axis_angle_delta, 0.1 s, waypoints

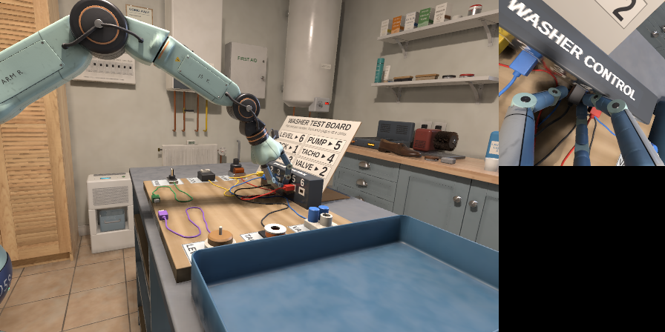R 710 -29 903, 54 0 -84, 9 -99 6, 20, tips 0 -33 146, 6 7 146, -11 6 147. Base. Camera 278 -703 1116, 42 88 -21, 90 -42 5

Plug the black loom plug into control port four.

position: -1.3 -0.2 1.9; rotation: 0.20 0.46 -0.86 0.4; gripper: 3.2; thumb: 0.0 -0.1 0.0; index: 1.7 0.5 0.4; middle: 0.0 0.0 0.0
base: 0.0 0.0 0.0
